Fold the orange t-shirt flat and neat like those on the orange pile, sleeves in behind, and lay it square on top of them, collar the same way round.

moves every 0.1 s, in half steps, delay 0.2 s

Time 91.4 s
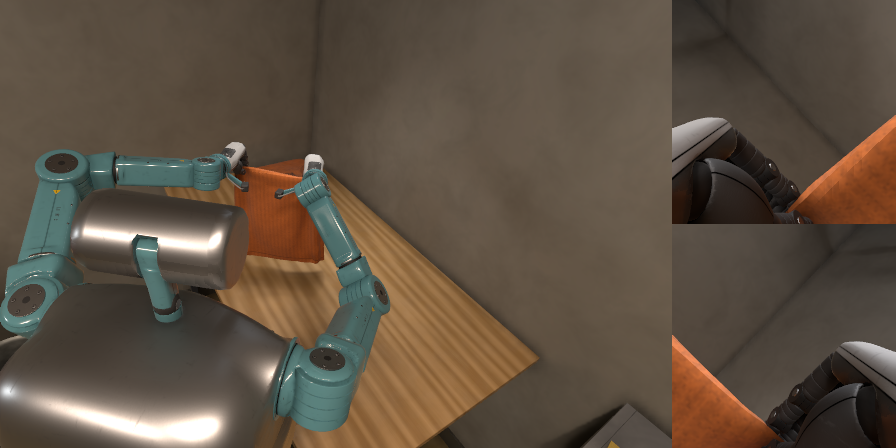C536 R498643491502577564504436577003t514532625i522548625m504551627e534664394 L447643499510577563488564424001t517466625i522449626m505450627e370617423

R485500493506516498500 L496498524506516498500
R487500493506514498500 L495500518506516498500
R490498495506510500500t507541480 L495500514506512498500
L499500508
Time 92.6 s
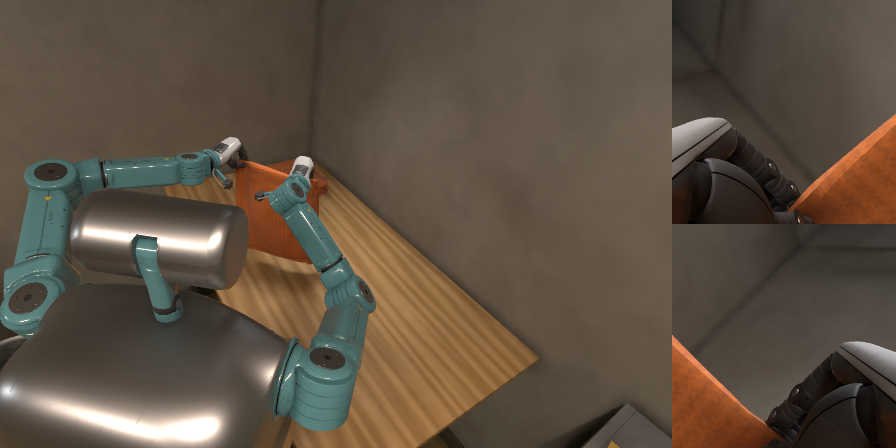C536 R494642489516571569516429569002t513532625i522548625m504551627e526666396 L446643508526571565474570434001t517466625i522449626m505451627e364622422

Le501558508
Le500560504
Le508564505
Le512564505
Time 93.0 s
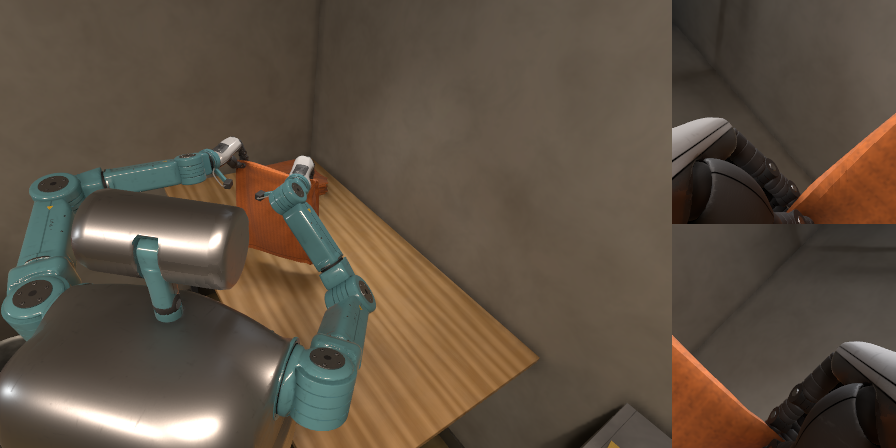C536 R494642489516571569516429569002t513532625i522548625m504551627e526666396 L446642508526571565474570434001t517466625i522449626m505451627e363632424

R500500500 Le516562503
Le518562501
Le526562500
Le532564498
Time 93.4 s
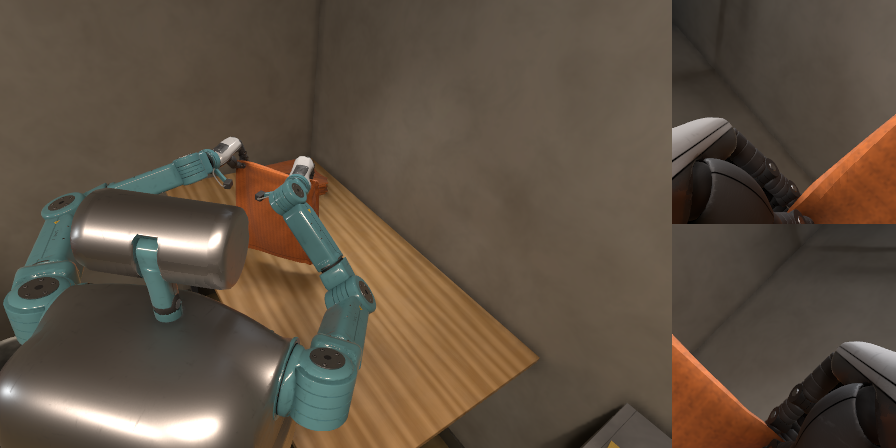C536 R494642489516571569516429569002t513532625i522548625m504551627e526666396 L445643508526571565474570434001t517466625i522449626m505451627e366646425

Le538562497
Le544560495
Le550560493
Le556556492
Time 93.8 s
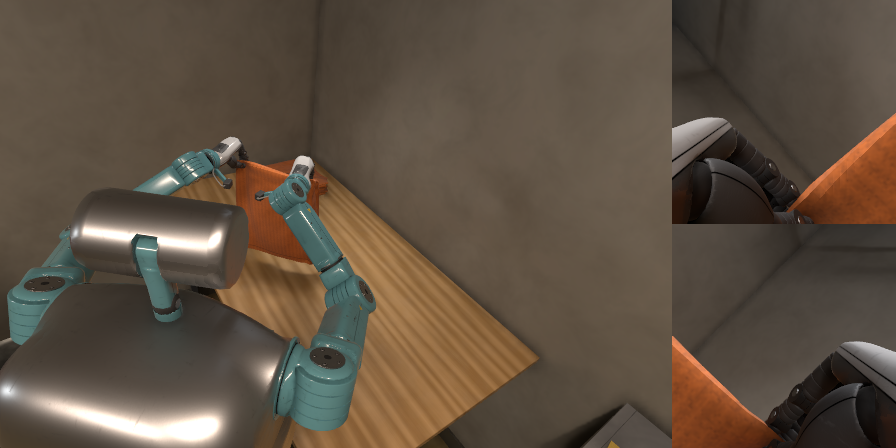C536 R494642489516571569516429569002t513532625i522548625m504551627e526666396 L446642508526571565474570434001t517466625i522449626m505451627e372659424

Le561552490
Le567546487
Le571540485
Le577534483
